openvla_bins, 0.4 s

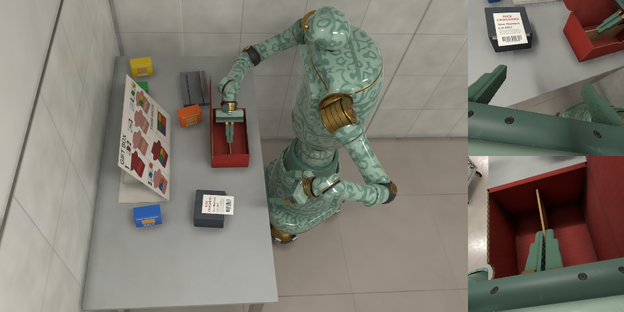R -18 -68 1782, 1 98 19, -100 2 -7, 2. L 160 109 1531, -71 5 70, 45 -73 52, 110. Base. Camera 2352, 5 -56 -83

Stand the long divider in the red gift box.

128 127 128 129 127 129 19 128 128 128 128 128 128 255 128 128 128
